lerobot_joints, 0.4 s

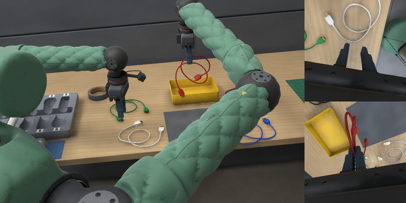R joints 95 15 -80 67 87 -100 119, 949 19 229, 5 1 -100, -92 -40 -5, 4. L joints 95 48 -91 118 94 -91 3, 673 159 115, 0 0 -100, -92 -38 0, 29. Torso joints 539. Camera -273 -603 827, 73 48 -49, 52 -85 -7
{"right_j1.pos": 94.8, "right_j2.pos": 15.3, "right_j3.pos": -79.6, "right_j4.pos": 67.5, "right_j5.pos": 87.5, "right_j6.pos": -99.9, "right_j7.pos": 118.8, "right_grip.pos": 3, "left_j1.pos": 95.0, "left_j2.pos": 47.5, "left_j3.pos": -91.1, "left_j4.pos": 118.3, "left_j5.pos": 93.7, "left_j6.pos": -90.6, "left_j7.pos": 3.3, "left_grip.pos": 26, "t1.pos": 538.8}

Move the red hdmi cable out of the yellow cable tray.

{"right_j1.pos": 93.6, "right_j2.pos": 21.0, "right_j3.pos": -78.7, "right_j4.pos": 78.9, "right_j5.pos": 90.3, "right_j6.pos": -102.3, "right_j7.pos": 114.8, "right_grip.pos": 1, "left_j1.pos": 92.9, "left_j2.pos": 44.3, "left_j3.pos": -91.7, "left_j4.pos": 120.2, "left_j5.pos": 91.4, "left_j6.pos": -89.1, "left_j7.pos": -8.2, "left_grip.pos": 26, "t1.pos": 538.2}
